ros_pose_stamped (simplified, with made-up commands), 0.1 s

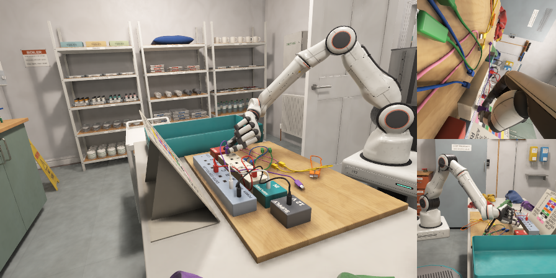R 591 -355 90, 89 -18 -41, 22 98 5, 0, tips 23 52 176, 23 81 178, 9 64 89, -14 61 80, -31 59 72. Base. Camera 1134 312 388, -53 -80 -29, -82 57 -6
pose: {position: {x: 0.5910, y: -0.3547, z: 0.0900}, orientation: {x: 0.105, y: 0.834, z: -0.037, w: 0.540}}
gripper: {position: 0.0000}
thumb: {thumb_x: 0.0226, thumb_y: 0.0520, thumb_z: 0.1760}
index: {index_x: 0.0234, index_y: 0.0814, index_z: 0.1775}
middle: {middle_x: 0.0092, middle_y: 0.0641, middle_z: 0.0886}
ring: {ring_x: -0.0141, ring_y: 0.0605, ring_z: 0.0796}
little: {little_x: -0.0310, little_y: 0.0595, little_z: 0.0721}
base: {forward: 0.0000, left: 0.0000, turn_left: 0.000}

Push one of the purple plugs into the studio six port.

pose: {position: {x: 0.5912, y: -0.3550, z: 0.0843}, orientation: {x: 0.110, y: 0.835, z: -0.029, w: 0.538}}
thumb: {thumb_x: 0.0266, thumb_y: 0.0700, thumb_z: 0.1700}
index: {index_x: 0.0254, index_y: 0.0660, index_z: 0.1719}
middle: {middle_x: 0.0091, middle_y: 0.0641, middle_z: 0.0885}
ring: {ring_x: -0.0143, ring_y: 0.0601, ring_z: 0.0801}
little: {little_x: -0.0301, little_y: 0.0589, little_z: 0.0725}
base: {forward: 0.0000, left: -0.0001, turn_left: 0.000}
